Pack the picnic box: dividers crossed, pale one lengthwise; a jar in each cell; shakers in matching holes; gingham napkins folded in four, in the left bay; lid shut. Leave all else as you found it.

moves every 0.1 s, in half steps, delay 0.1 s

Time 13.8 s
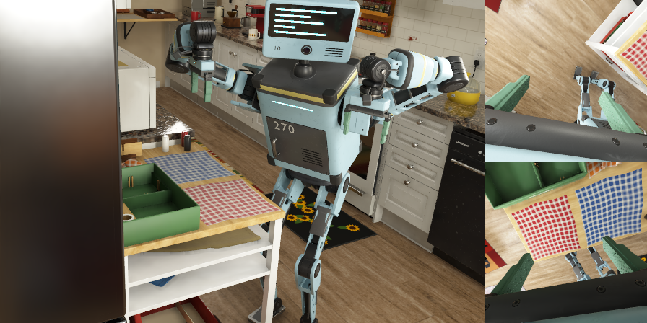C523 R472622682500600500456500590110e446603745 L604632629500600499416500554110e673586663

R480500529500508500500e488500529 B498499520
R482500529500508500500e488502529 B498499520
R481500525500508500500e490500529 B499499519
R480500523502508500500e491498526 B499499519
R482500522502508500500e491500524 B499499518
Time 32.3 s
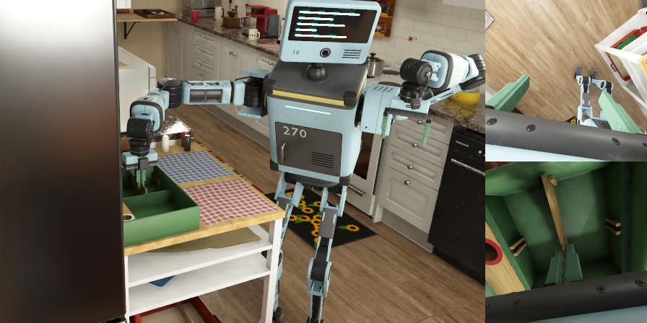C523 R424700656499600500586500552003e438634731 L634632628500600500407501536110e695585675

R500510500
R500500500
hold
hold
hold
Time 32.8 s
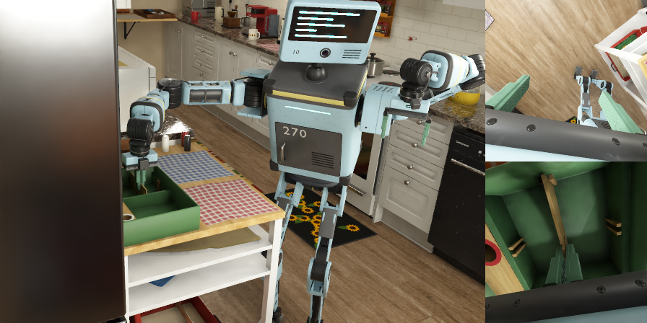C523 R424700656500600500586500552003e438634731 L633632628500600500407500536110e695585675

hold
hold
R500500500500500500521
hold
hold
hold
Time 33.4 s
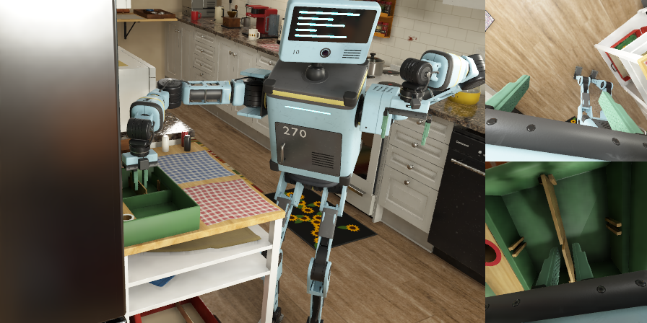C523 R424700656500600500586501552024e438635731 L634632628500600500407500536110e695585675

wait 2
R500492500
R500482500
R500466500
R500450502
R499430504
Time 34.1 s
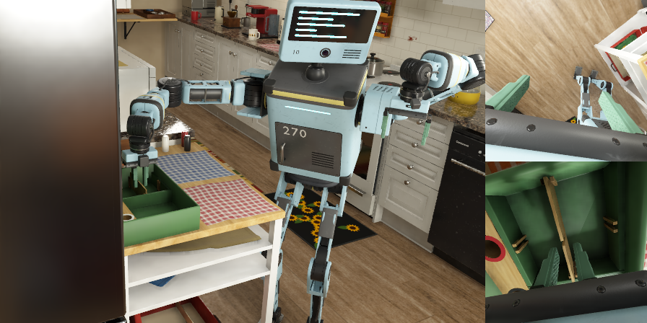C523 R424696656499600500586501552024e438633732 L634632628500600500407500536110e695585675

R496420509500498498500
R491434524502492498500
R487456542502486500500
R483478553500476500500
R478492560500470500500
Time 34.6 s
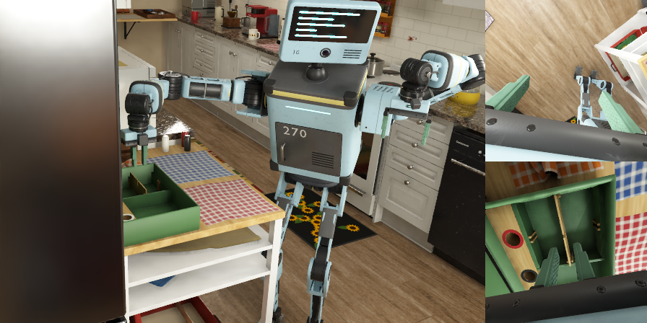C523 R422679661500600500583500556024e437628737 L634632628500600500407500536110e695585675

R476498567500468500500
R475498573500468500500
R474498577500468500500
R474498577500468500500
R474500577502468500500
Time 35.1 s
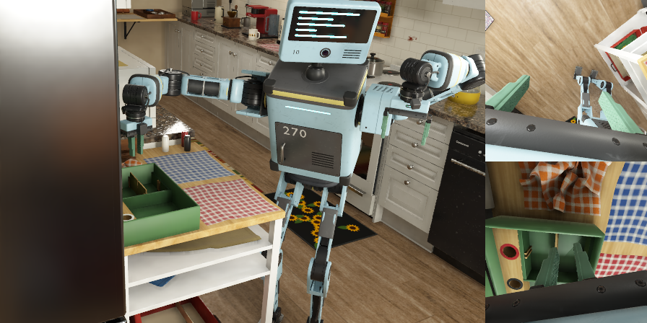C523 R416678680500600499562501578024e436630755 L634632628500600500407500536110e695585675

R474500577502466500500
R474500575500466500500
R474498575500468500500
R474500575502468500500
R474504575502468500500
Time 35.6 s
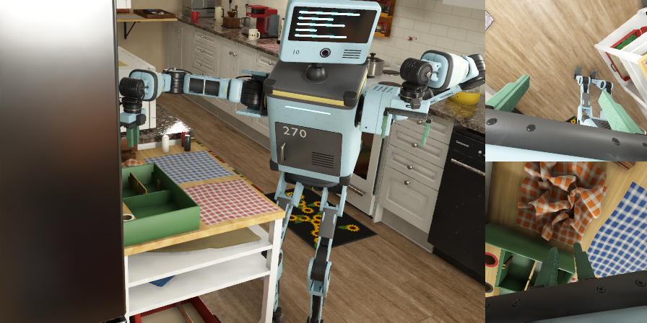C523 R409677701500600499535501594024e438633773 L634632628500600500407500536110e695585675

R473508573500468500500
R473510572500468500500
R475512571500468500500e518514543
R475514571500468500500e517518541 Le502504500
R473514572500466500500e521516538
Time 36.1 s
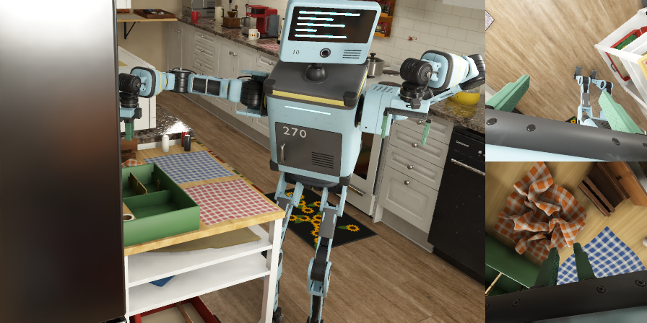C523 R402680722500600500505500600024e442636787 L634632628500600500407500536110e695586675

R472512570500466500500e518512535
R474514569502468502500
R474514569502468502500
R473512572500468500500
R474512569500468500500
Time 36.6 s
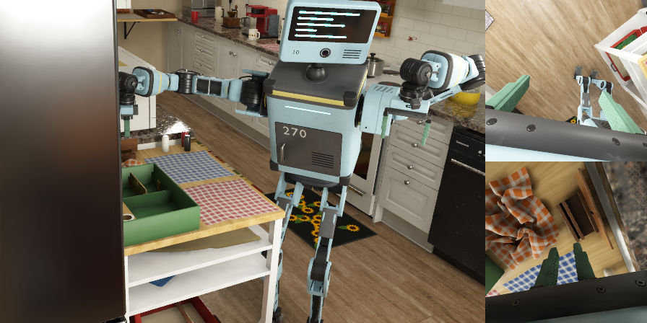C523 R395683741500600500473500596024e448640796 L634632628500600500407500536110e695586675

R478512558500472500500
R483508545500478500500
R488506529500486500500e506506509
R494504518500492502500e503506505
R498502509e503504503
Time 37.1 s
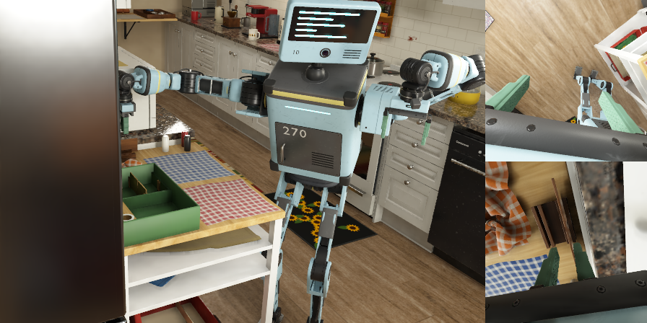C523 R389686755500600499452501588024e451641801 L634632628500600500407500536110e695586675

Re500500502
hold
hold
R500506500
R500514500
R500530500
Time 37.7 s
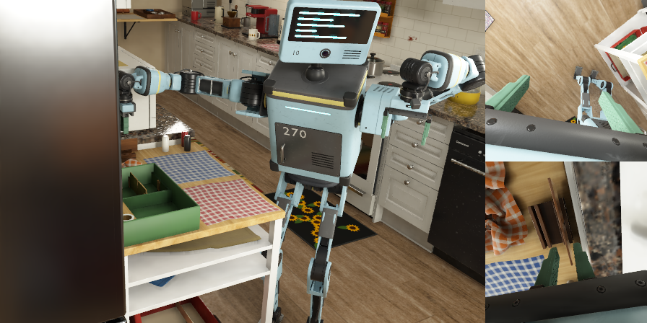C523 R389687756500600500451500587024e451641802 L634632628500600500407500536110e695586675

R500542498502500498500
R500546498
R500542498e500508500 Le502500500
R500532502
R500520502
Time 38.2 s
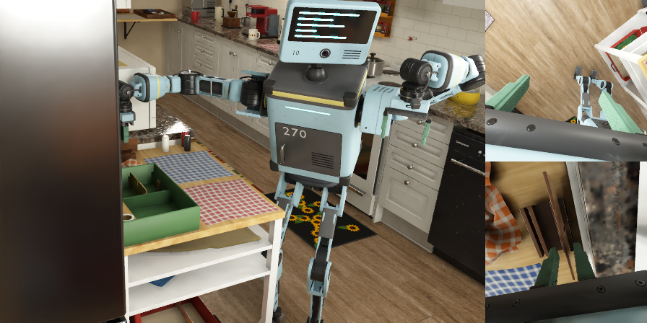C523 R389697756501600501451500587024e451642802 L633632628500600500407500536110e695586675

R500510500
hold
hold
hold
R500500500500500500476
hold
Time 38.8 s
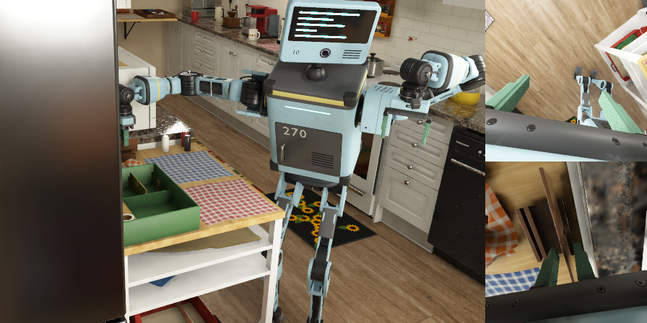C523 R389700756501600500451500587024e451642802 L634632628500600500407500536110e695586675

hold
hold
hold
hold
R500492500
R500482502
